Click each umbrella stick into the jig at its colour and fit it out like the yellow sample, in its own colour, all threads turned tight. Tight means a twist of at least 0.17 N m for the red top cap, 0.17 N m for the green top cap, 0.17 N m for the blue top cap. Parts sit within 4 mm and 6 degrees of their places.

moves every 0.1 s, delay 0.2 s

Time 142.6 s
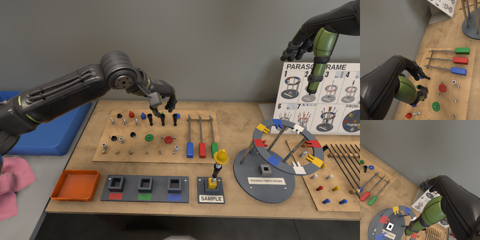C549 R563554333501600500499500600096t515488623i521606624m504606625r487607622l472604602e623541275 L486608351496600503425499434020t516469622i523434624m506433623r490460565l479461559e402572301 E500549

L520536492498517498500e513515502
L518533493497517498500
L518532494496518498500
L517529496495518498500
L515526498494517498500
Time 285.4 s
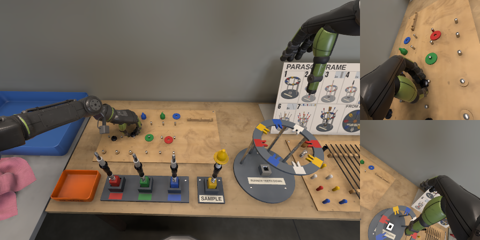C549 R563554333501600500499500600096t515488623i521606624m504606625r487607622l472604602e622541275 L447655365500600499413500451016t515470624i524437625m506441625r490460566l479461559e395575295 E500549

L504467494501503500500r500500497e490479497
L511456486501505500500l501499498e487472495
L516454478500507500500t501491498r500500497l500500498e489473496
L522458472500508500500l500500498
L526461468500509500500t501490498r500499497l500500498
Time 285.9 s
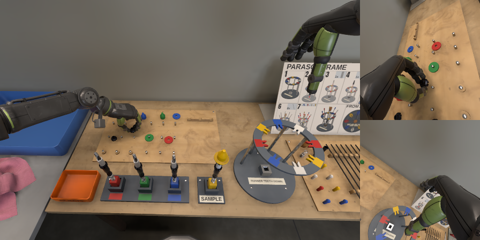C549 R563554332501600500499500600096t515488623i521606624m504606625r487607622l472604602e623541275 L450641361500600500410500456014t515469624i524437625m506441625r490460561l479460555e391567293 E500549

L528465466500510500500t501490497l500499498
L529467466500510500500r500499498l500499498
L529466468499509500500
L529464469499508500500r500499499l500499499e502481502
L529463470499506500500e506479505
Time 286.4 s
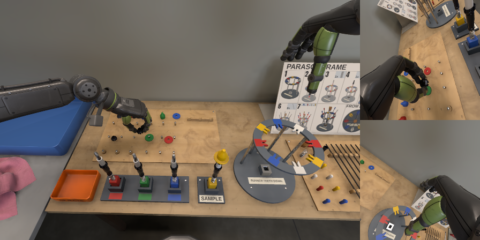C549 R563554333501600500499500600096t515488623i521606624m504606625r487607622l472604602e623541275 L465621344500600501404500472014t515469624i524437625m506441625r490459557l478459552e387556291 E500549

L529463471499504500500e508479506
L530465470499503500500r499499499e508480506
L531469467500503499500e511482507
L533474464500503499500e513481508
L534479463
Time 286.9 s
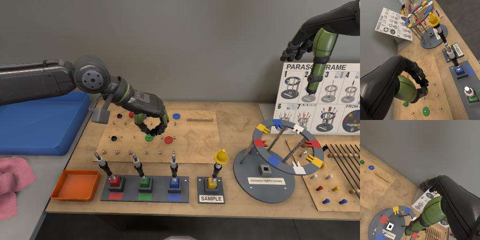C549 R563554333501600500499500600096t515488623i521606624m504606625r487607622l472604602e622541275 L481603329500600500402500481014t515469624i524437625m506441625r490458556l478459551e390546293 E500549

L530487466499501500500
L524493473499501500500
L514497484
L504499494
hold
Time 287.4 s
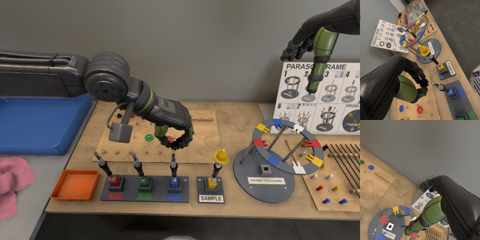C549 R563554333501600500499500600096t515488623i521606624m504606625r487607622l472604602e622541275 L496594313500600500401500484014t515469624i524437625m506441625r489458556l478459551e398537298 E500549

L498499499
hold
hold
hold
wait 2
L498500498
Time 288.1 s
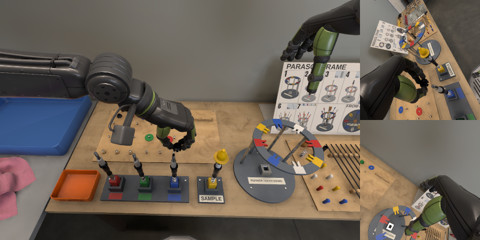C549 R563554333501600500499500600096t515488623i521606624m504606625r487607622l472604602e622541275 L497594312500600499401500484014t515469624i524437625m506441625r489458556l478459551e399536299 E500549

L496500496
L496500494
L496499494501500500500
L496500494
L496500494
L496500495
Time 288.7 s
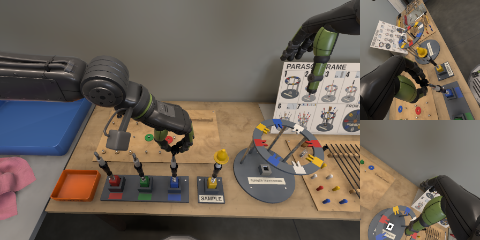C549 R563554333501600500499500600096t515488623i521606624m504606625r487607622l472604602e622541275 L495595310500600500401500484014t515469624i524437625m506441625r489458556l478459551e398536298 E500549

L497501496
L498504498
L499505499
L500505499
L500505499
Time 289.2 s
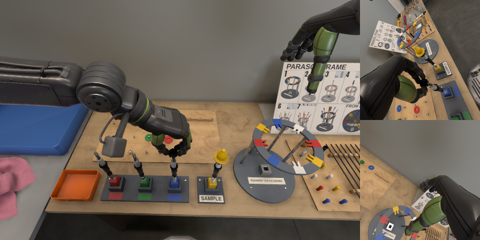C549 R563554333501600500499500600096t515488623i521606624m504606625r487607622l472604602e622541275 L494596309500600500401500484014t515469624i524437625m506441625r489458556l478459551e396537297 E500549

L499504499t500490498m500505498r500499499
hold
hold
hold
L499503499t500493498i500503500m499504499e500497500
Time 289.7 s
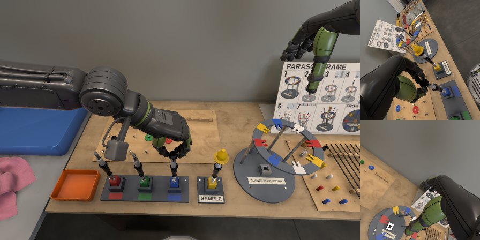C549 R563554333501600500499500600096t515488623i521606624m504606625r487607622l472604602e622541275 L494598309500600500401500484014t515469624i524437625m507441625r490457556l478459551e396538297 E500549

L499507499e500501501
L499509500e500505502
L498510500t500494498i499504499m500504498r500500501e501507502
L498509500e500505501
L498508500t500495499i499503499m500503499e501504501
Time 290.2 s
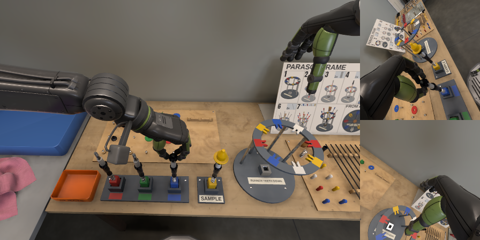C549 R563555333501600500499500600096t515488623i521606624m504606625r487607622l472604602e622541275 L494602309500600500401500484015t515469624i524437626m506441625r490457556l478459551e397539298 E500549

Lt500498500i500501500m500501500r500500499
L499501499500499500500t500501500i500498500m500499500
Lt500503500i500496500m500496500
L499500499500501500500t500505500i500494500m500494500
Li500497500m500492500r500500503l500500503
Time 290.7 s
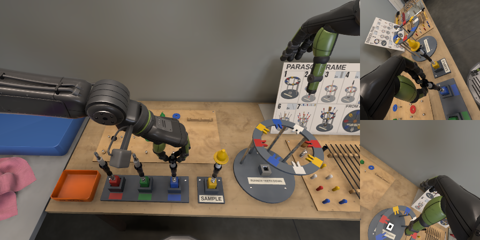C549 R563554333501600500499500600096t515488623i521606624m504606625r487607622l472604602e622541275 L494605309500600500401500483017t515471625i524436626m506441625r490457556l478459551e397540298 E500549

Lt500502500r500501504l500501503
Lr500502507l501502506
Lr500501504
L499498501t500505500i500495500m500495500r500499503l500500503
L498497512m500495500r500500502l500500502
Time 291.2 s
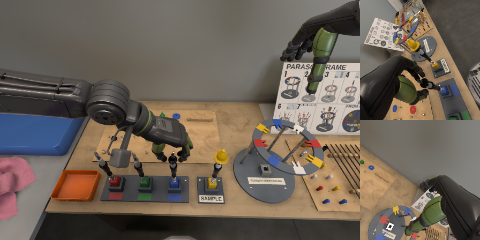C549 R563554333501600500499500600096t515488623i521606624m504606625r487607622l472604602e622541275 L494605309500600500401500484027t515475624i524432626m506432625r490459562l478460556e397541298 E500549

L495497523500499500500r500500502
L488502528500494500500
L482507529500489500500r500501501l501500501
L474513528500485499500r500501501
L467519526500483499500e483509486
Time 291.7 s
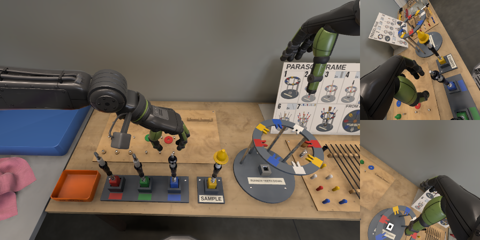C549 R563554333501600500499500600096t515488623i521606624m504606625r487607622l472604602e622541275 L490606319500600500402500478037t515479624i524427626m506427625r490459565l478461559e395542298 E500549

L464524524500483500500r500500501e482509485
L464526524501482500500e484513486
L464528523500482500500e486514487
L465529522500482500500e489515489
L466530520500482500500e490515490
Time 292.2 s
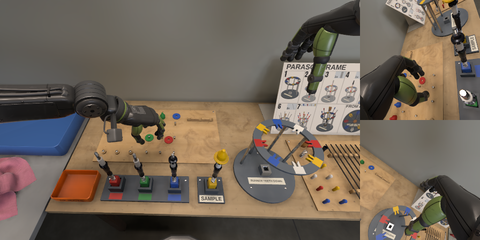C549 R563554333501600500499500600096t515488623i521606624m504606625r487607622l472604602e623541275 L473618333501600499414501449037t515479624i524427626m506427625r490460566l479461560e387548291 E500549

L467530520501482500500e492515492
L466527520501482500500e494512493
Re499502502 L465524519501482501500e494513492
L464520520501482501500
L463518520500482500500
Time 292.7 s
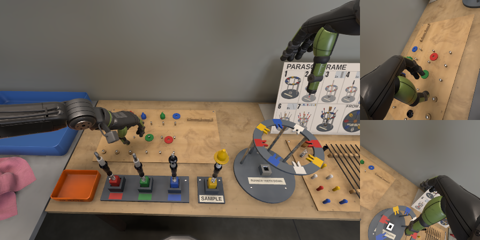C549 R563554333501600500499500600096t515488623i521606624m504606625r487607622l472604602e623541275 L454633345501600500436500423037t515479624i524427626m506427625r490460566l479461560e382555285 E500549

L463518520500482500500
L464516519501483500500
L465514518501482500500
L469513516500483501500
L480510511500487501500
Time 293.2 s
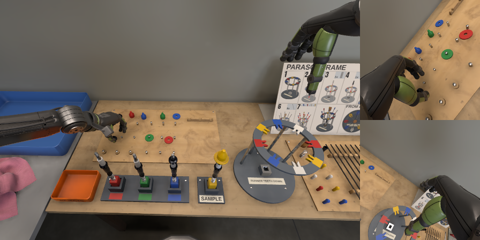C549 R563555333501600500499500600096t515488623i521606624m504606625r487607622l472604602e623542275 L434644355501600500464500407037t515479624i524427626m506427625r490460566l479461560e380562282 E500549

L491508505501492500500
L497504502501496500500
hold
hold
hold
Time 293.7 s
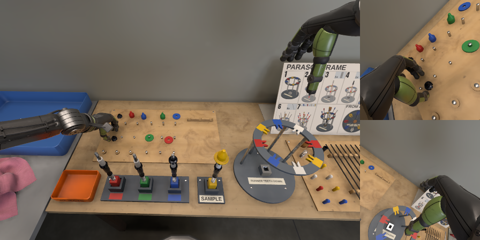C549 R563555333501600500499500600096t515488623i521606624m504606625r487607622l472604602e623542275 L427649360500600500481500402037t515479624i524427626m506427625r490460566l479461560e380566282 E500549

hold
hold
L501499498
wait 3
L500505499t501497500i500502500m500501500
L500510499t501493499i500504499m500503499r500500498l500500499e504503505
L500513499t500498500i500502500m500501500r500501500l500501500
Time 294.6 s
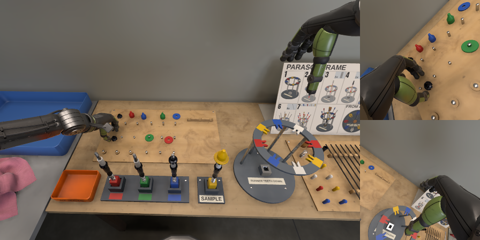C549 R563555333501600500499500600096t515488623i521606624m504606625r487607622l472604602e623542275 L427649359500600500481500402037t515479624i524427626m506427625r490460566l479461560e380566282 E500549

L500511499500500500500t500495499i500503499m500503499r500500499l500500499
L500507499t500497500i500504500m500504500r500500501l500500501
L501502500
L501501499500499500500t500498501i500503501m500503501
Lt500497500i500504500m500504500
